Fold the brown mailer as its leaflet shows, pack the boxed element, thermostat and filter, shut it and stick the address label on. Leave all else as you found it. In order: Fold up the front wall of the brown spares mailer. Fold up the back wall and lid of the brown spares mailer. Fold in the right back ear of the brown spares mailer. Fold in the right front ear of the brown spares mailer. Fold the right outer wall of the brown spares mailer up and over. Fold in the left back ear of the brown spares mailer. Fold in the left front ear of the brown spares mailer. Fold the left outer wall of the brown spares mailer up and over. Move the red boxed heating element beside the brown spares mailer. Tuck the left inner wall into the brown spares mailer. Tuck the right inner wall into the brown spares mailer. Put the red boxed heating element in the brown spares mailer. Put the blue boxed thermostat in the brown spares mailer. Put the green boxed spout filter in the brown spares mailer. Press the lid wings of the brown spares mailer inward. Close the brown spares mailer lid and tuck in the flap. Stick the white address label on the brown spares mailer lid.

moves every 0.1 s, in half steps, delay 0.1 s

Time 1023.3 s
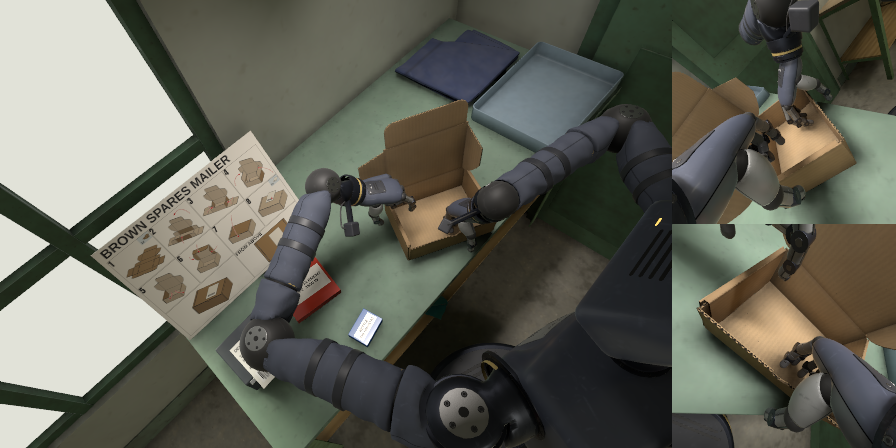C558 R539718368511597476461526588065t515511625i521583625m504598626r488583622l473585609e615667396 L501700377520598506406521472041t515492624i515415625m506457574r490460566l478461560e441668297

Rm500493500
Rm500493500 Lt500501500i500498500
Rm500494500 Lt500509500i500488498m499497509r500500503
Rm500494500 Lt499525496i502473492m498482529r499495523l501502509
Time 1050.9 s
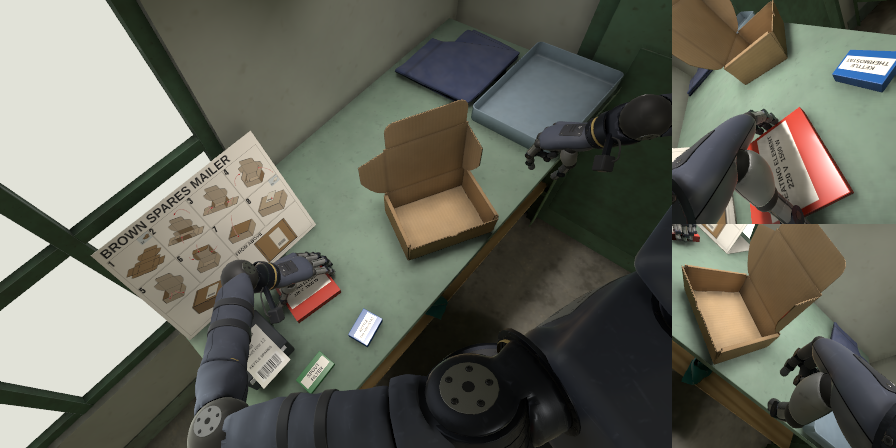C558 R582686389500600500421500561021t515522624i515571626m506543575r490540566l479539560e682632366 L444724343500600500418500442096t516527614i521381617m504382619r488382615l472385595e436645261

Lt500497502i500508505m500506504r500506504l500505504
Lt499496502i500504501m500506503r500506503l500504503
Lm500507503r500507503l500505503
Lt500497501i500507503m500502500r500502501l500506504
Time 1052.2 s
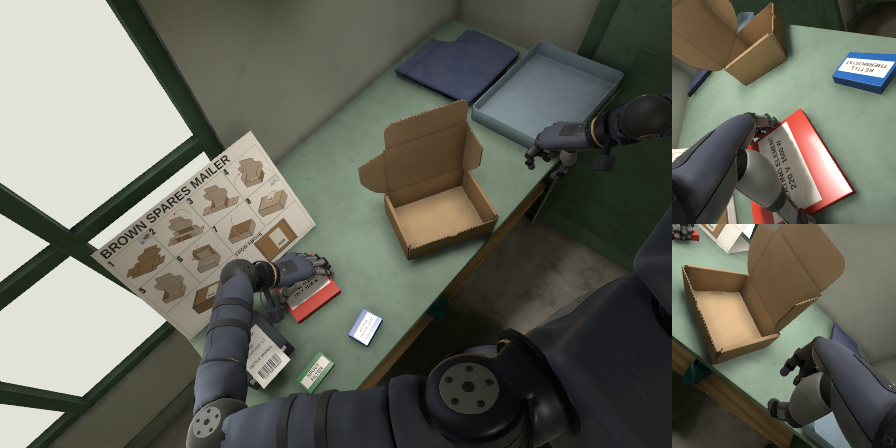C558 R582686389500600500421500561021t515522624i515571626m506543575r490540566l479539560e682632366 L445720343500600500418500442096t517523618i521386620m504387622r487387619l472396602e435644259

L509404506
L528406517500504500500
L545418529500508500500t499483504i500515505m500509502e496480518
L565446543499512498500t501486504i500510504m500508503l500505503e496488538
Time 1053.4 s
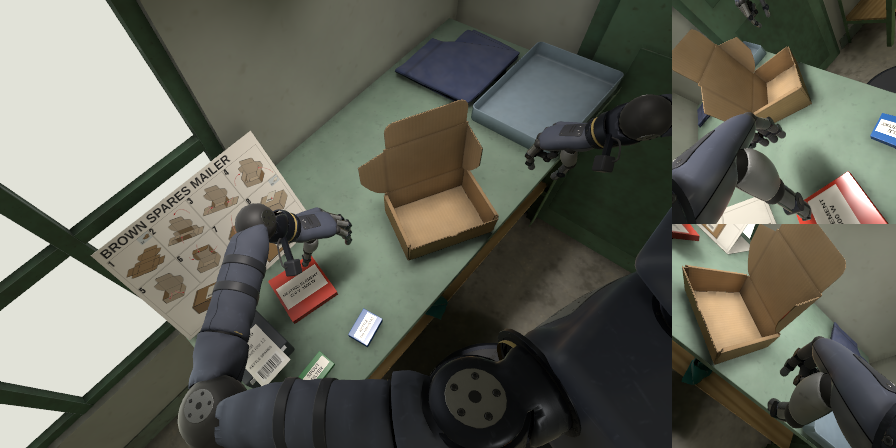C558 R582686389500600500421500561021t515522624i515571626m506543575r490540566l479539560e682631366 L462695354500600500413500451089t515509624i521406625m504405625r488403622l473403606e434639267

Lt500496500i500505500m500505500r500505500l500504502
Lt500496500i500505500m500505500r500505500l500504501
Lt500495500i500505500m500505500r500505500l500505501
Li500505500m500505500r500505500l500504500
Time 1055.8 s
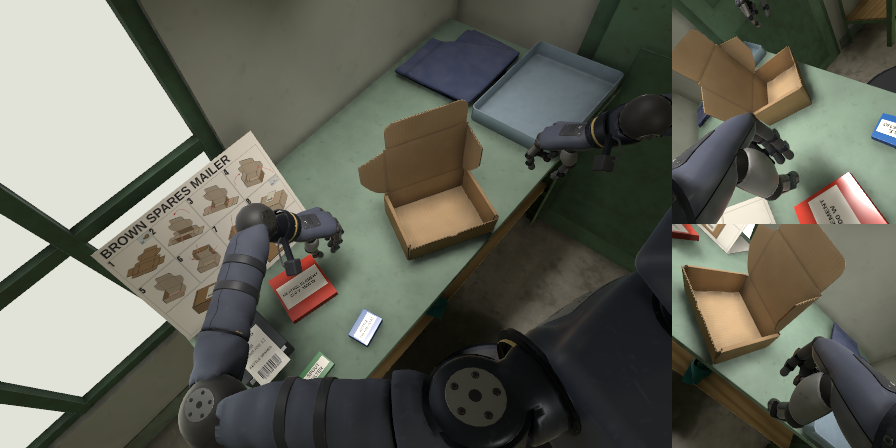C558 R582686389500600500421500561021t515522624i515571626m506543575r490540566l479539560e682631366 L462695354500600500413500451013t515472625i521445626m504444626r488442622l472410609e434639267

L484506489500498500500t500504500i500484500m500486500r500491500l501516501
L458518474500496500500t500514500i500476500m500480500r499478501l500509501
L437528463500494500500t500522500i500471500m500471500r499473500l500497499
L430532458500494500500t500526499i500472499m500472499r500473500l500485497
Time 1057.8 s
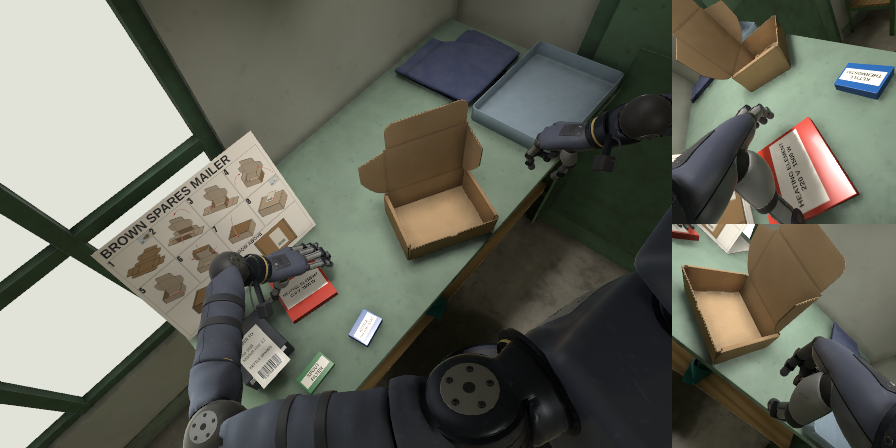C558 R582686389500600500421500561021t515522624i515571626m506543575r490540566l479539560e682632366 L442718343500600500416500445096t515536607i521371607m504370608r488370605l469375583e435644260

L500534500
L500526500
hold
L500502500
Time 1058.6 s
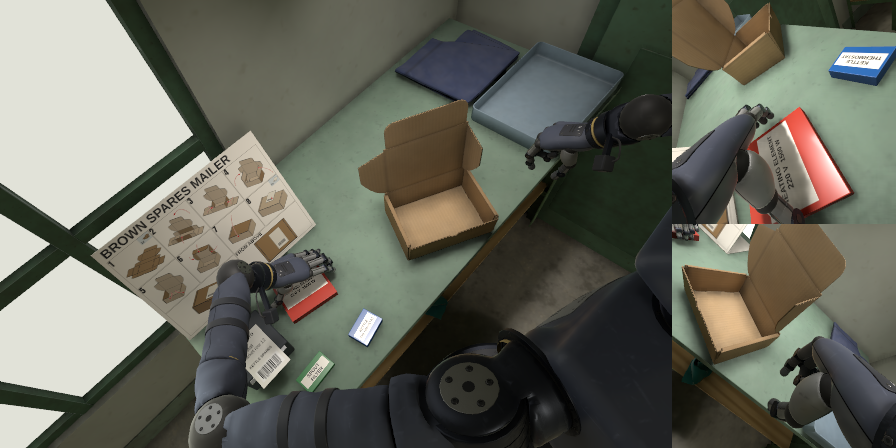C558 R582686389500600500421500561021t515522624i515571626m506543575r490540566l479539560e682632366 L443724343500600500417500445096t515535608i521372608m504371609r488371606l469376585e436646262

Lm500505504r500504504l501503504
Lt500497502i500505504m500506504r500504504l502504504
Lt500498502i500505504m500505504r500504504l501504504
Lt500497502i500505504m500505504r500505504l501504504
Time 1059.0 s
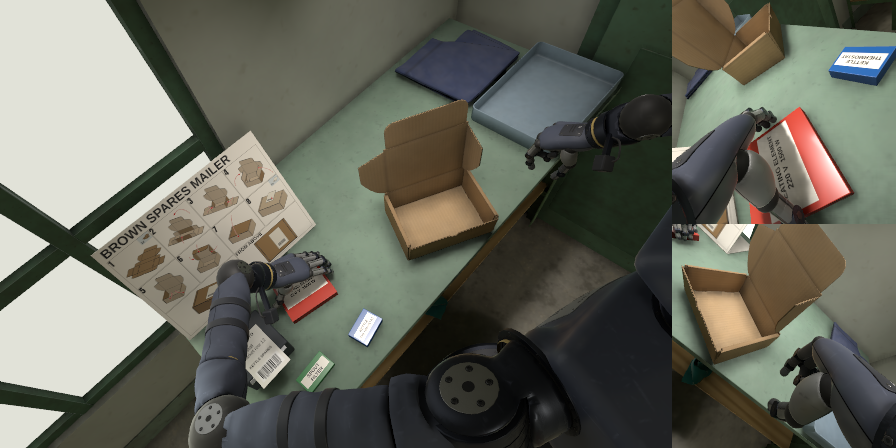C558 R582686389500600500421500561021t515522624i515571626m506543575r490540566l479539560e682632366 L443724343500600500417500445096t515530612i521378614m504378616r488377611l471382591e436646262

Lt500497502i500505504m500505504r500506504l500503503
Lt500497502i500506504m500505504r500506504l500504504
Lt500497502i500506504m500505504r500505504l500504504
Lt500497502i500502501m500506503r500505503l500505504
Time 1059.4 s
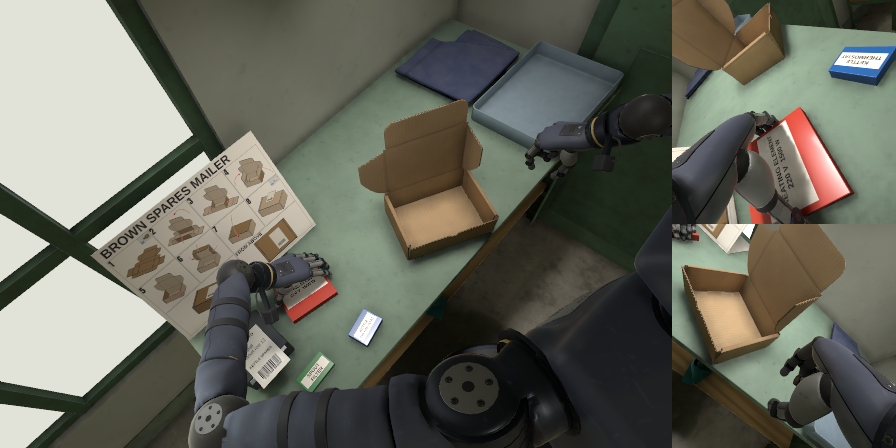C558 R582686389500600500421500561021t515522624i515571626m506543575r490540566l479539560e682632366 L443724343500600500417500445096t515526615i521384618m504384621r488384616l471386595e436646262

Lt500501499m500506503r500506503l500505504
Lt500497501i500505502m500502500r500507504l500507505
Lt500490504i500509504m500503500r500502501
Lt499482507i500511504m500505500r500503501
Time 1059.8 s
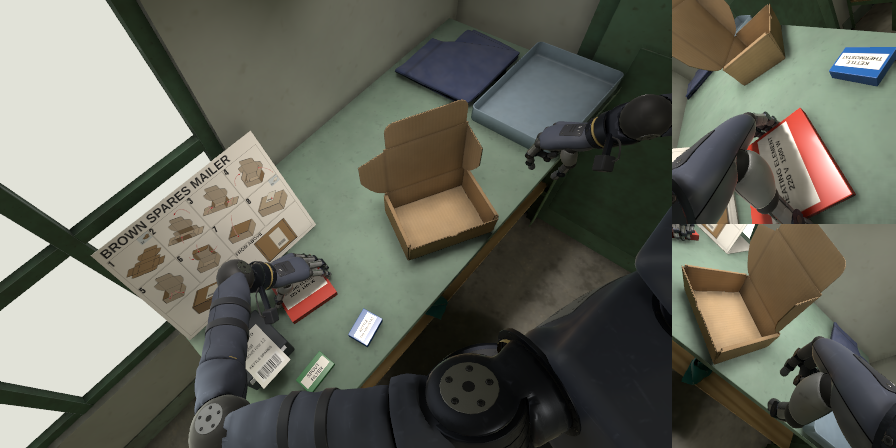C558 R582686389500600500421500561021t515522624i515571626m506543575r490540566l479539560e682632366 L443724343500600501416500445096t516525616i521386619m504387622r488387619l471393601e436646262

Lt499481506i500513504m500507501r500505502
Lt499483506i500513505r500505502
L500488500t499484505m500508502r500506502
L500464500
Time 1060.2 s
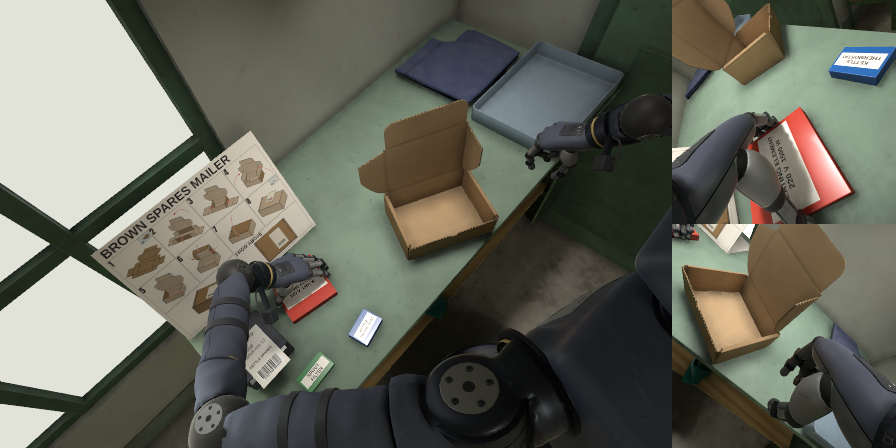C558 R582686389500600500421500561021t515522624i515571626m506543575r490540566l479539560e682632366 L443724343500600500416500445096t516522618i521385619m504386621r488386619l471395602e436646262

L501432502
L507408502
L521402511500502500500
L538410524499506498500t496485505i500514505
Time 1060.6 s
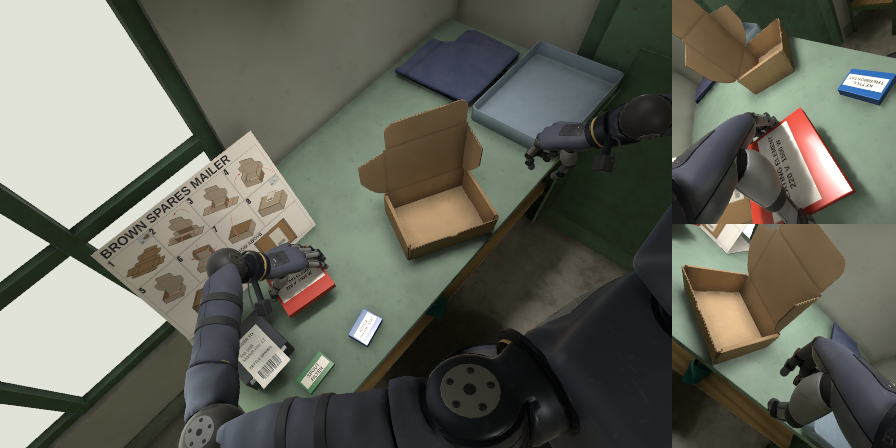C558 R582686389500600500421500561021t515522624i515571626m506543575r490540566l479539560e682632366 L444706344499600500416500445096t517522618i521385619m504386622r488387619l471395602e435640258

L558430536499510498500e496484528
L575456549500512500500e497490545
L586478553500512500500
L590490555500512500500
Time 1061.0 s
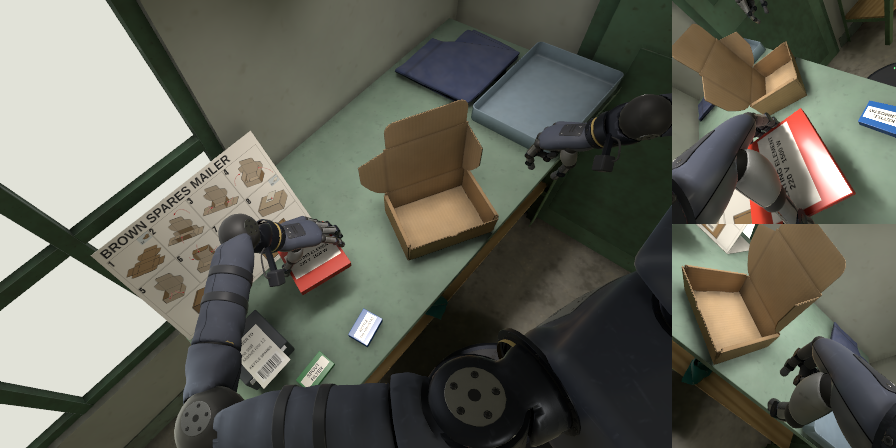C558 R582686389500600500421500561021t515522624i515571626m506543575r490540566l479539560e682631366 L457696352500600500413500451096t516523618i521386620m504387622r488387619l471395602e434638263

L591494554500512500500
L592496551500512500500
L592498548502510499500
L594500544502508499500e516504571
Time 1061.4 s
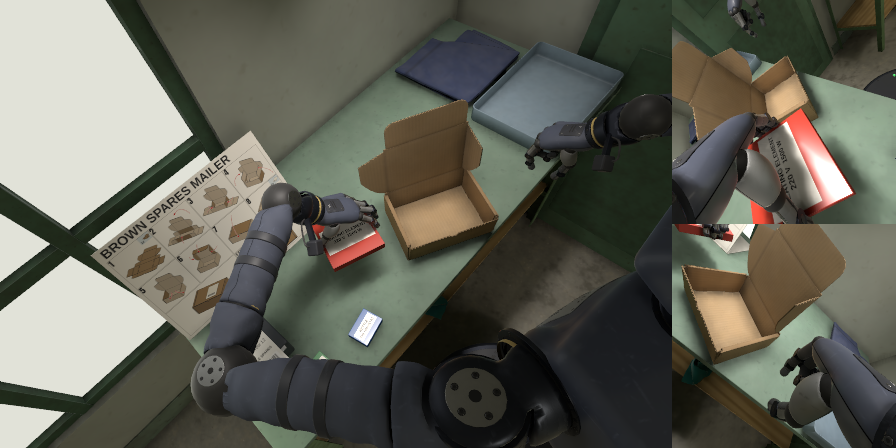C558 R582686389500600500421500561021t515522624i515571626m506543575r490540566l479539560e682631366 L479695364500600500408500460096t514519619i521391622m504390622r488389619l471395602e437642282

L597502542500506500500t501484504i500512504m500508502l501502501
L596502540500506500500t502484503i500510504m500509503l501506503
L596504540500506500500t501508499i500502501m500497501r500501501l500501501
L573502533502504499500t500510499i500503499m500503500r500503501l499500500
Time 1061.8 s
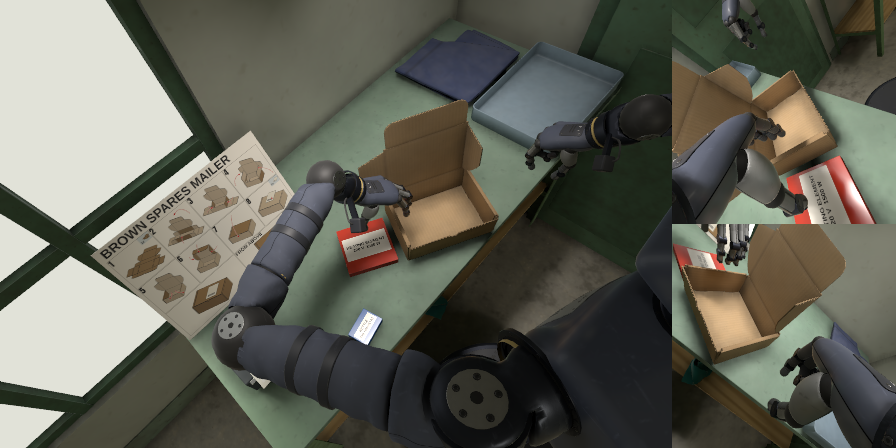C558 R582686389500600500421500561021t515522624i515571626m506543575r490540566l479539560e682631366 L499696373499600499407499464086t515502624i521404627m504398625r488392621l472398604e442643297

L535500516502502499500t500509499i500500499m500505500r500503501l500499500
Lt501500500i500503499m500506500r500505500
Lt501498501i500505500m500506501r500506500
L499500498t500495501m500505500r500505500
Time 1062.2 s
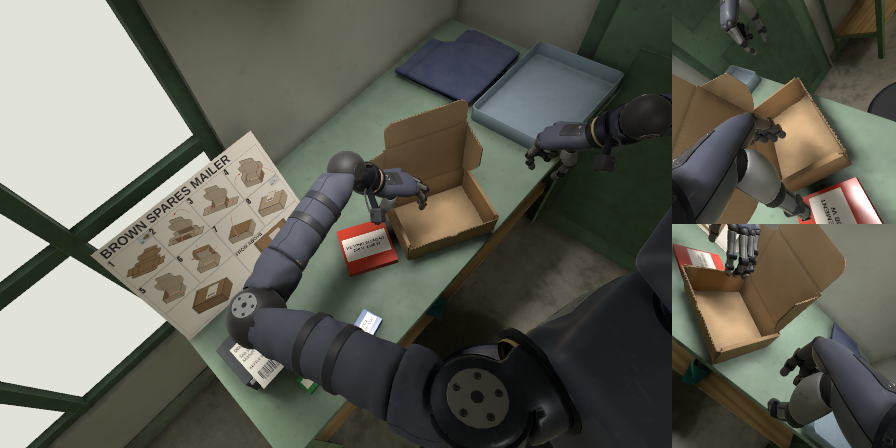C558 R582686389500600500421500561021t515522624i515571626m506543575r490540566l479539560e682631366 L504696375500600500406500465090t515510624i521408625m504403625r488398621l472398603e443644300

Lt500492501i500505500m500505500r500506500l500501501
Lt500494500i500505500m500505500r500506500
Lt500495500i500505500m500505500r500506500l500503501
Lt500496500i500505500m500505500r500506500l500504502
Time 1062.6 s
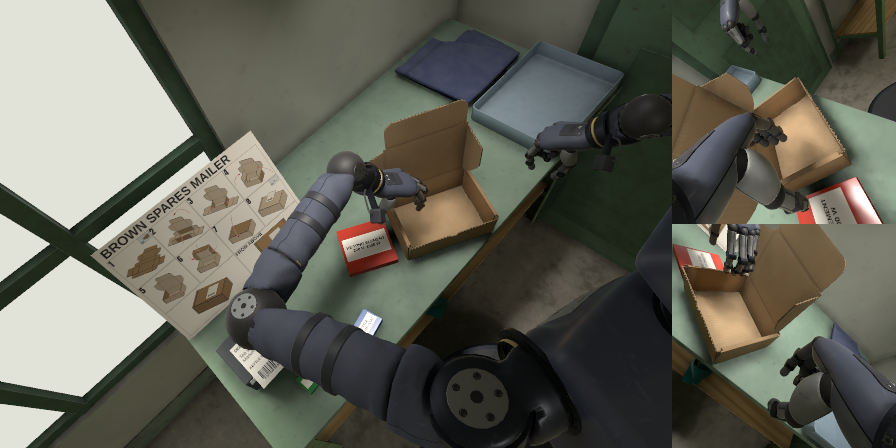C558 R582686389500600500421500561021t515522624i515571626m506543575r490540566l479539560e682631366 L504696375500600500406500465075t515502624i521414625m504410625r488406621l472401605e443644300

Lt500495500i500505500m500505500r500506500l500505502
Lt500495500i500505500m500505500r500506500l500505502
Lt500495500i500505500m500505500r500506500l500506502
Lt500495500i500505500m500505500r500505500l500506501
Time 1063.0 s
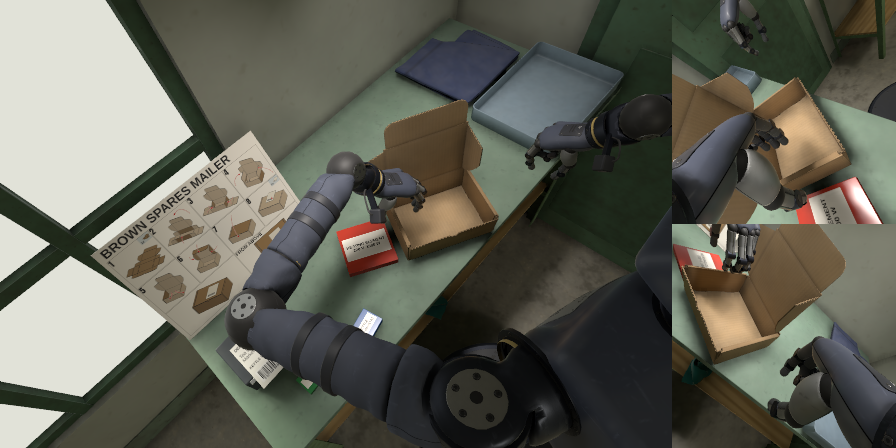C558 R582686389500600500421500561021t515522624i515571626m506543575r490540566l479539560e682631366 L504696375500600500406500465064t515497624i521420625m504416625r488413621l473409609e443644300

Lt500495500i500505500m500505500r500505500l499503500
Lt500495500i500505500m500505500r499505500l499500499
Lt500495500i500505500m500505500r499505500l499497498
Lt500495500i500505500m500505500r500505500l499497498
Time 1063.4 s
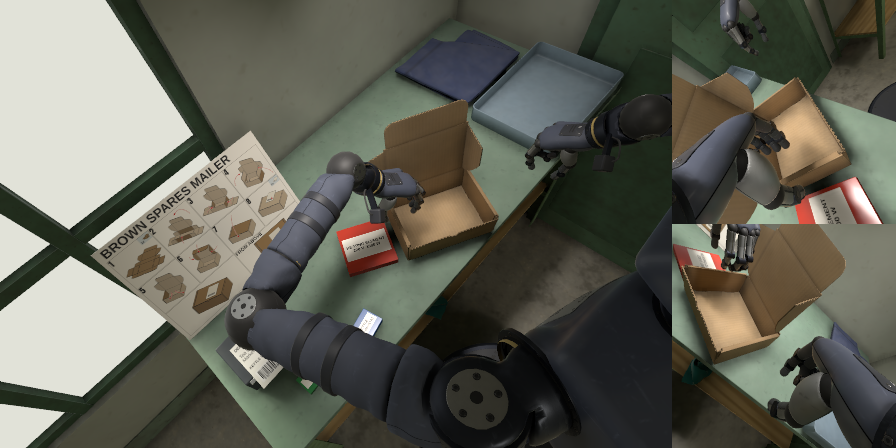C558 R582686389500600500421500561021t515522624i515571626m506543575r490540566l479539560e682631366 L504696375500600500406500465052t515491624i521426625m504422625r487419621l473418611e443644300

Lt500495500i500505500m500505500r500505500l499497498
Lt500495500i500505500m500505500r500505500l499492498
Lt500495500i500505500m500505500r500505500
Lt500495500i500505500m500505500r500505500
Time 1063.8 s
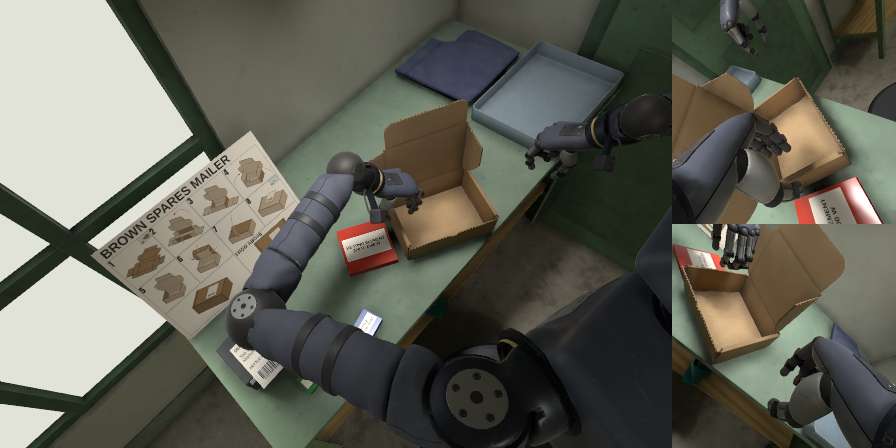C558 R582686389500600500421500561021t515522624i515571626m506543575r490540566l479539560e682631366 L504696375500600500406500465037t515484624i521433625m504429625r487426621l472412610e443644300

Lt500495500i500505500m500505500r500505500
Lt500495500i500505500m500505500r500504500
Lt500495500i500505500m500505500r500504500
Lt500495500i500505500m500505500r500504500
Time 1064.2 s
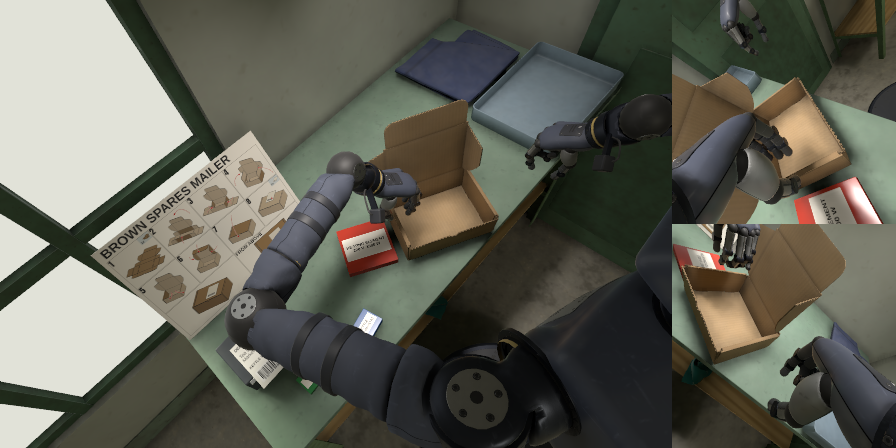C558 R582686389500600500421500561021t515522624i515571626m506543575r490540566l479539560e682631366 L504696375500600500406500465026t515478625i521439626m504435625r487432621l472410609e443644300

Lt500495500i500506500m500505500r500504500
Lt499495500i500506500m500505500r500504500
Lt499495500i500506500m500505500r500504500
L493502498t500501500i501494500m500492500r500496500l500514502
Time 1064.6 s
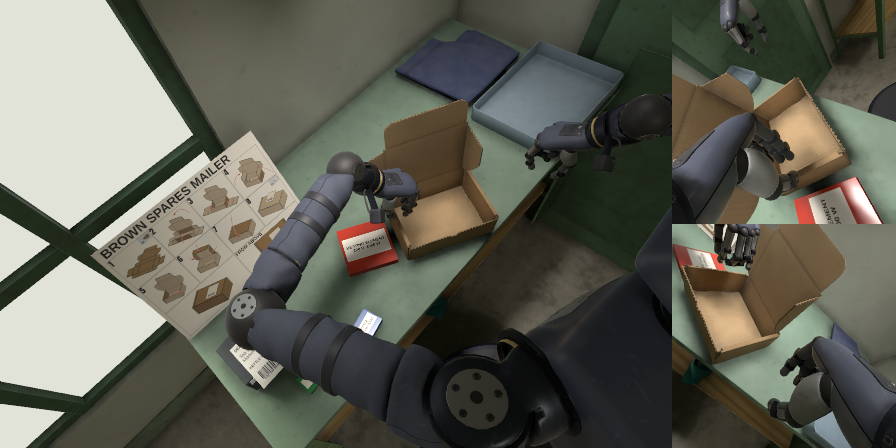C558 R582686389500600500421500561021t515522624i515571626m506543575r490540566l479539560e682631366 L504696375500600500406500465014t515472625i521446626m504442626r487437621l472410609e443644300

L466512488500504500500t500511500i500478500m500482500r500490500l501512501
L436524478500508500500t500519500i500470500m500478500r500484501l500499499
L421530472500510500500t500524500i500472500m500478500r500480501l500487498
L424534473500510500500t500526500i500473499m500474500r500474500l500482495
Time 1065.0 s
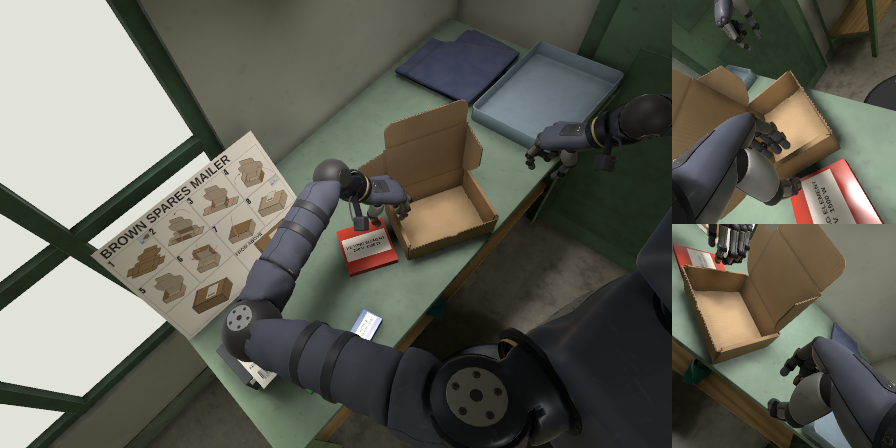C558 R582686389500600500421500561021t515522624i515571626m506543575r490540566l479539560e682631366 L495699372500600500405500469049t515485625i521421626m504422626r487424622l472416610e442645296

L436544478500508500500t500525497i500474496m500472498r500475499l500483493
L451550482500506500500t500523493i500474491m500474494r500471492l500479487e497512482
L474534489500504500500t501522489i500475486m500475487r500471486l498476482
Lt499522485i500480485m500479485r500480488
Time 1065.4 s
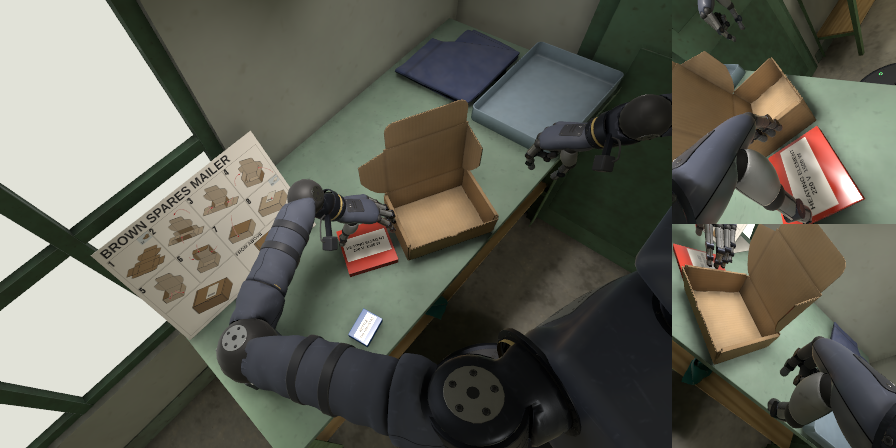C558 R582686389500600500421500561021t515522624i515571626m506543575r490540566l479539560e682631366 L482708368500600500403500474096t515517621i521387620m504388622r487388618l472391599e440648290

L500500500t499515488i500487489
Lt500507493m500493494r500493494l499495495
Lt501502497m500496497l499496495
Lm500497498r500497497l499497496
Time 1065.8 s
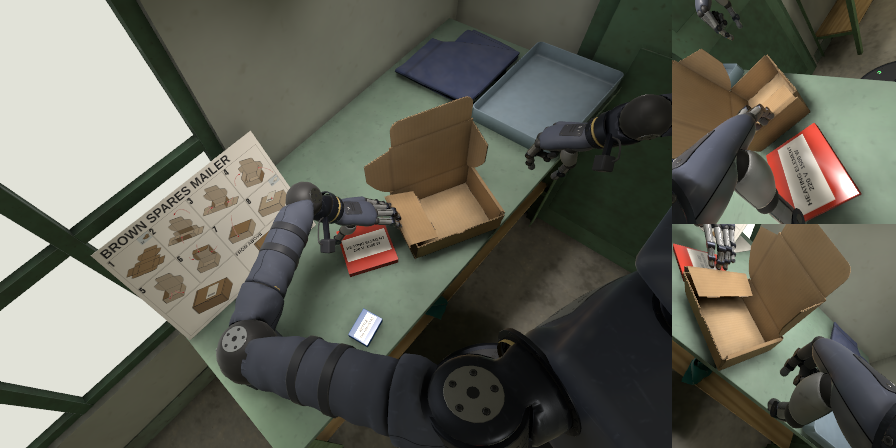C558 R582686389500600500421500561021t515522624i515571626m506543575r490540566l479539560e682631366 L482709368500600500403500474096t515536607i521370607m504371609r487371606l470377586e440648289

hold
Lm500500501
Lm500501501
hold
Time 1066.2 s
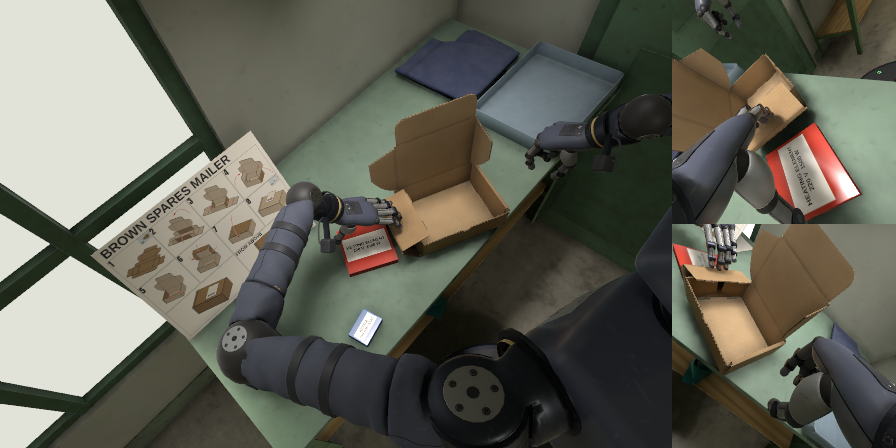C558 R582686389500600500421500561021t515522624i515571626m506543575r490540566l479539560e682631366 L482709368500600500403500474096t516536606i521370607m504369608r487369604l469375583e440648289

hold
L500514500
L500530500
L500536500
L502544499
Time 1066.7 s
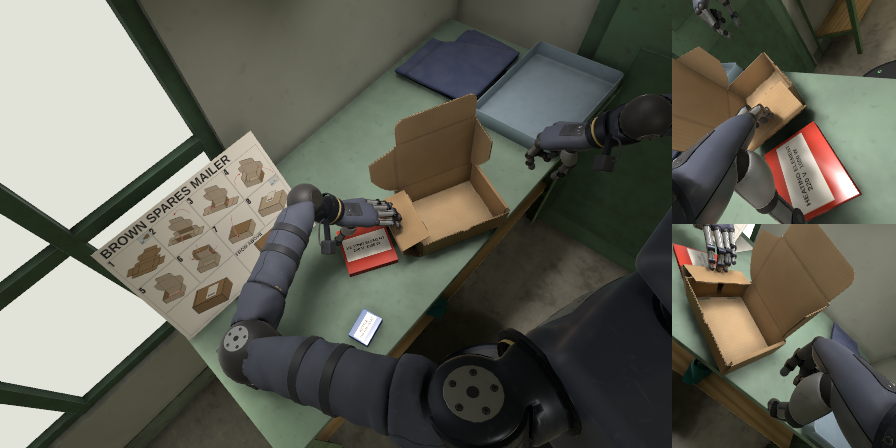C558 R582686389500600500421500561021t515522624i515571626m506543575r490540566l479539560e682631366 L482711368501600501403501474096t516536606i521370607m505369607r487369604l469375583e440649289

L502552499
L502560499i500502502m498506507
L503568498m498509509
L502574496i500506505m498511511
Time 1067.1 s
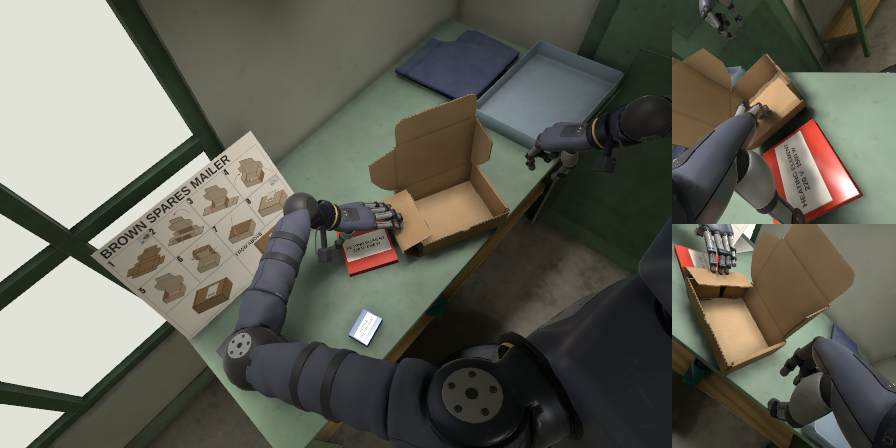C558 R582686388500600501421499561021t515522624i515571626m506543575r490540566l479539560e682631366 L482714368507600505404508474096t516536606i521365603m505362600r487367603l469375583e441653288

L505570496i499509507m497513512r500504503
Li499511509m497515514r500506504
Li499513510m497518515r500507505
L508556497i499515511m496520516r500507505
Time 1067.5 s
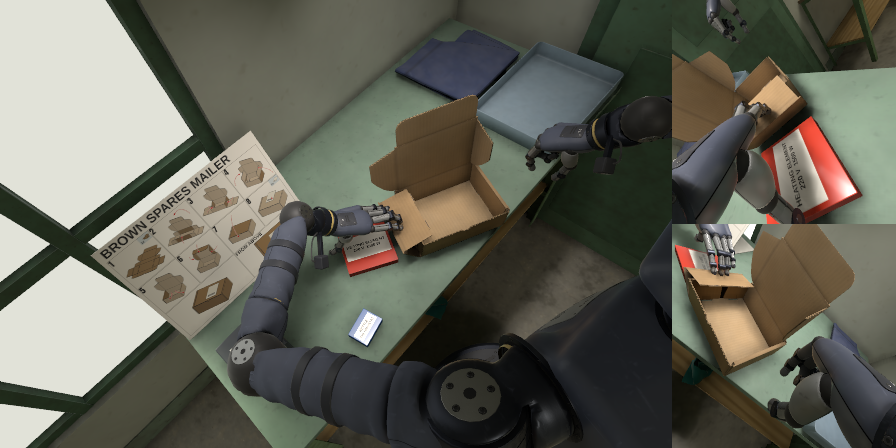C558 R582686388500600501421499561021t515522624i515571626m506543575r490540566l479539560e681631366 L482717368513599508404515475096t516536606i522363601m506359599r487365601l469375583e442656287

Li499516511m496523517r500508506
Li499517511m496525518
Li499518511m496527518r500507505
Li499517511m496528519
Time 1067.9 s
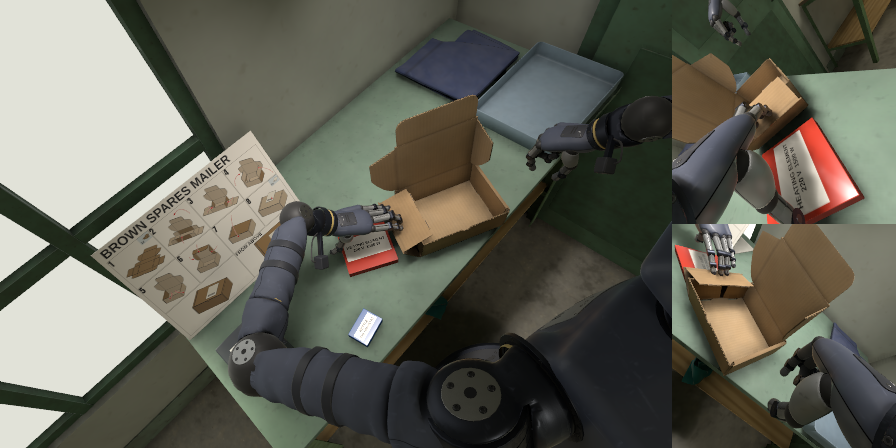C558 R582685388500600501421499561021t515522624i515571626m506543575r490540566l479539560e682631366 L482716369514599509404516475096t516536606i521366604m505361601r487368604l469375583e442656287

L502560496480500533500i499517510m496528517
Li499517510
Lt500497503i500513508m497522514r500505504l501502503
Lt500496505i500508507m498515511l501504505
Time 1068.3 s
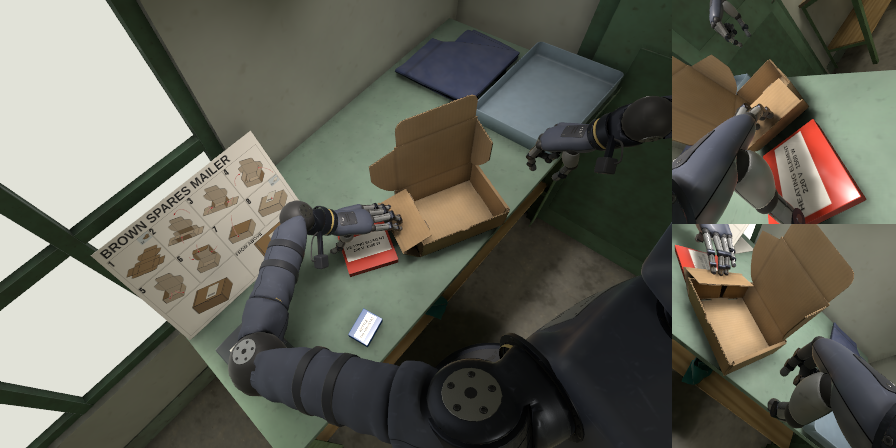C558 R582685388500600501421499561021t515522624i515571626m506543575r490540566l479539560e682631366 L483716369515599509404516476096t516536606i521369606m505363604r487372607l469375583e442656287

Li500506505m499512509
Lt500497503i500508506m499512509l501504504
Lt500497502i500510507l501503503
Lr500507505l501503503
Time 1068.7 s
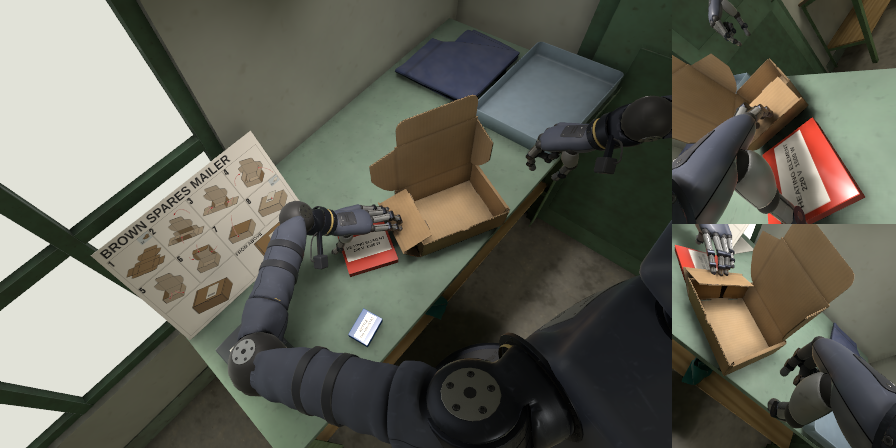C558 R582685388500600501421499561021t515522624i515571626m506543575r490540566l479539560e682631366 L482716369514599509404516475096t515532611i522367605m506361602r488369605l471380589e442656287

Lm498509506r500502501
Lt500499501l501503503
hold
Li500512509r500502501l500503503
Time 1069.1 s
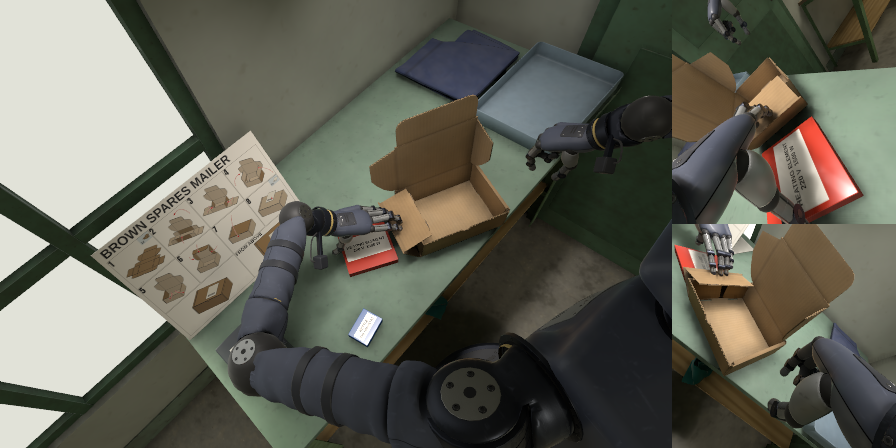C558 R582685388500600501421499561021t515522624i515571626m506543575r490540566l479539560e682631366 L482717369514599508404515475096t515530613i521365604m506359601r488368604l472383592e442656287

Lt500504496i500506504l500504503
L500498497i500505504l500504503
L498498494l500504504
Li500504503l500506505
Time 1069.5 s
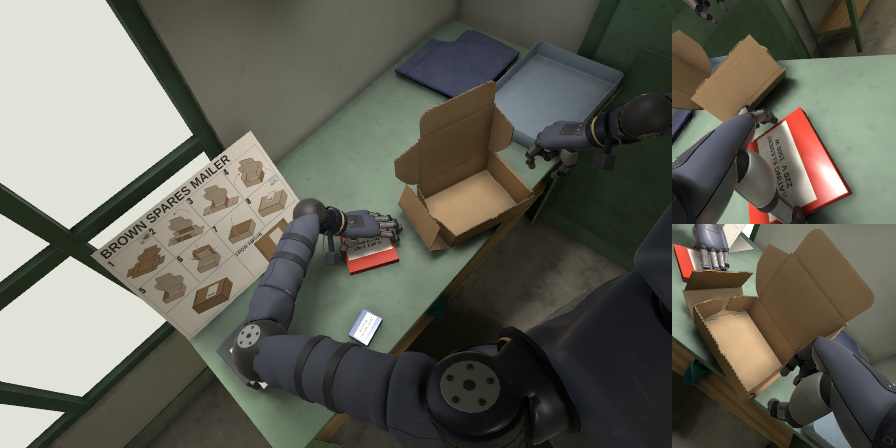C558 R582686389500600500421500561021t515522624i515571626m506543575r490540566l479539560e682631366 L483724368502600501403502475096t516533610i521379615m504369608r488370605l472388596e443656291

Li500505504
Lt500497502i500502501m500501501l500494495
L500502500t500492505i500505501m500503501r500501501
Lt500487508i500508502m500505502r500502501
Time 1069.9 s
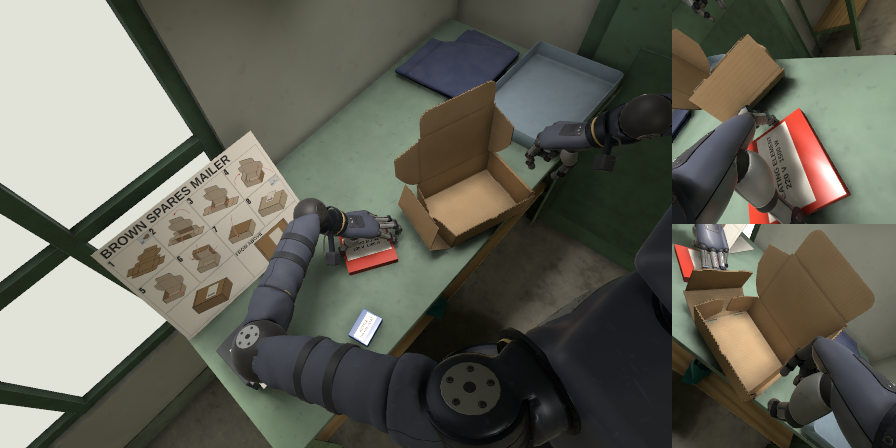C558 R582686389500600500421500561021t515522624i515571626m506543575r490540566l479539560e682631366 L482724368500600500403500475096t516533610i521383618m504370608r488370605l472391599e443655291

Lt500486508i500508503r500502501
Li500507503m500503502r500502501
Lt500490505i499509504m500502502l500499499
Li499511505m500503502l499500500
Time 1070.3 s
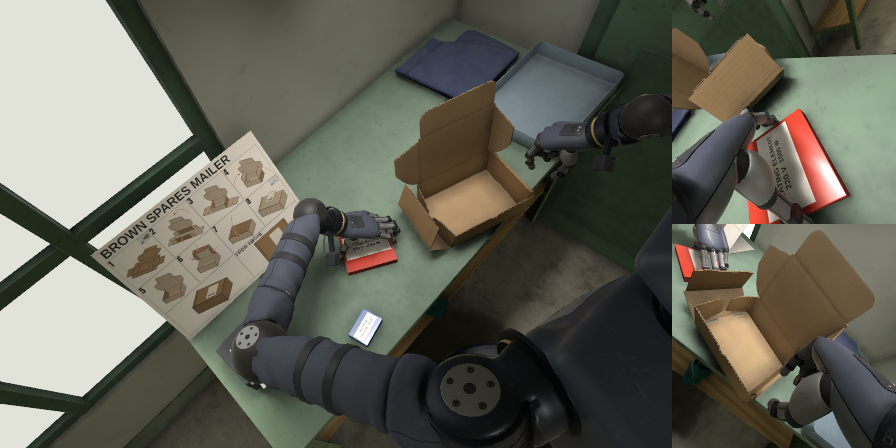C558 R582686389500600500421500561021t515522624i515571626m506543575r490540566l479539560e682631366 L482724368500600500403500474096t516524616i521385618m504375611r488372606l472386595e443655291

L500498500t500490505i499512505m500503502l500501501
L500480500t500489505i500513505m500503502l500501501
L500454500e490474497
L502424503t501488505i499512505m500502502l500501501e488462497
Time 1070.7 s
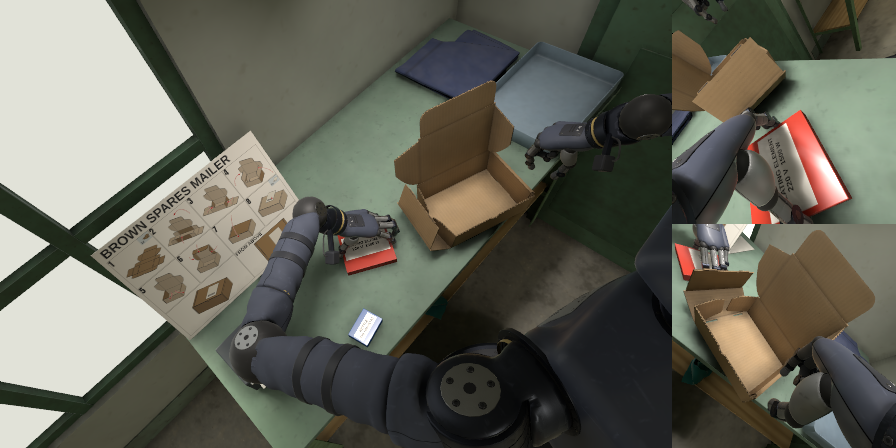C558 R582686389500600500421500561021t515522624i515571626m506543575r490540566l479539560e682631366 L482719368500600500403500475096t515518619i521393622m504379614r488372606l472388597e442653290

L508408504t500489503m500502502l500502501e488460497
L527410509t500488503i500507503m500507505l500506505e493466508
L535430513t500509497i501509501m500501503r499503503l500504503e499476516
L524464509t500511497m500502503l500505503e502486516
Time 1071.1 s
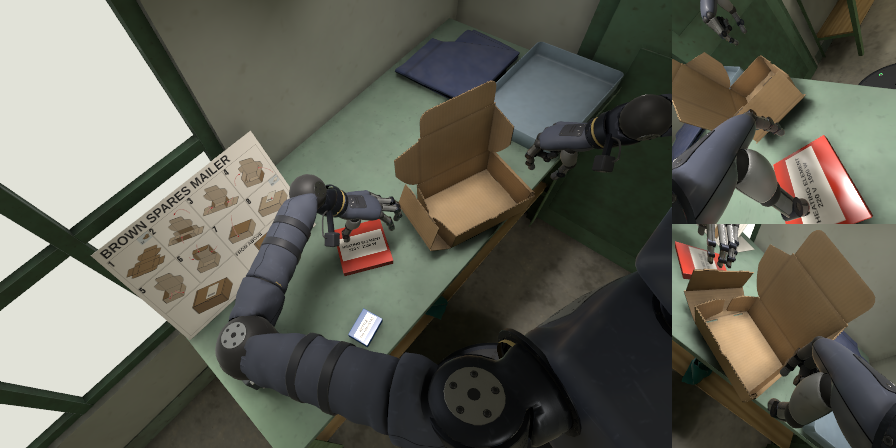C558 R582686389500600500421500561021t515522624i515571626m506543575r490540566l479539560e682631366 L486703369500600501403500475096t515506623i521402625m504383618r488373606l472392600e440647291

Lt500509498m500503503r500503504l500505503
Lt500500501i500505500m500505503r500504503
L499500498t500497502i500506500m500505503r500505504l500501501
Lt500496502i500506500m500504503r500505504
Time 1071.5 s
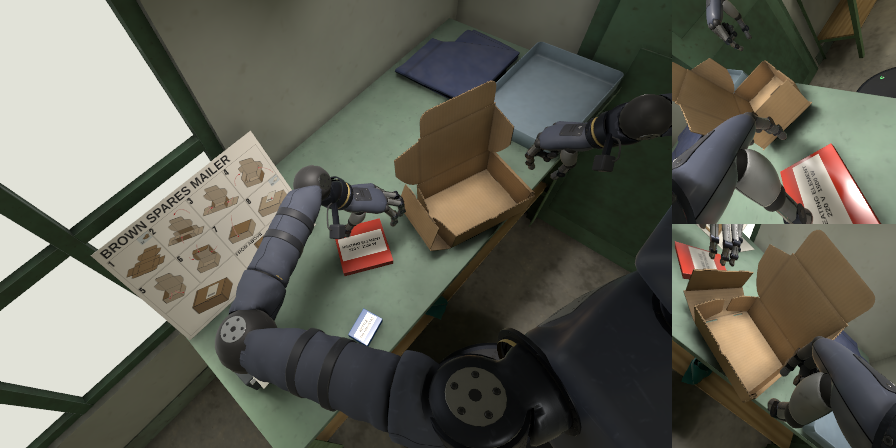C558 R582686389500600500421500561021t515522624i515571626m506543575r490540566l479539560e682631366 L488700370500600500403500475096t515515621i521411625m504387622r487378612l472397603e440645292

Li500505500m500504503r500504503l500501501
Lt500497501i500506500m500505502r500505503l500502501
Lt500497501i500505500m500506501r500505503l500503502
Li500505500m500505501r500504503l500501500
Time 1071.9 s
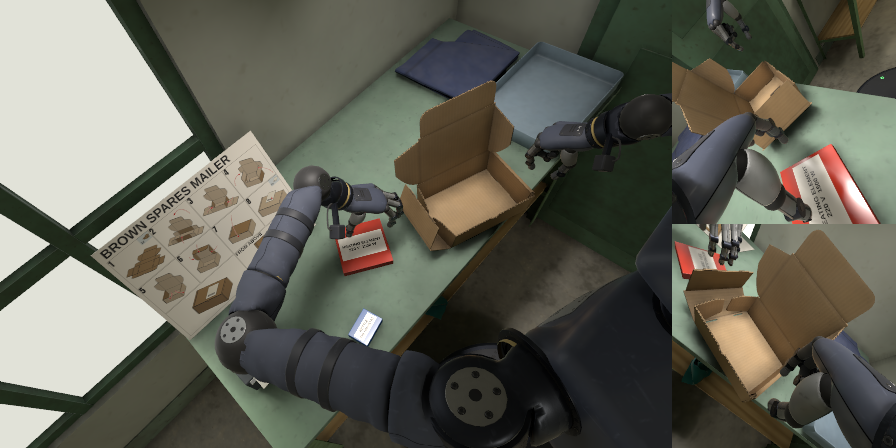C558 R582686389500600500421500561021t515522624i515571626m506543575r490540566l479539560e682631366 L488700370500600500403500475090t515511623i521418625m504394624r487384616l472399604e440645292

Lt500495501i500505500r500504503
Lt500490501i500505500m500506500r500505503l500505502
Li500505500r500505503l500506503
Lt500493500i500505500m500506500r500505502l500505502
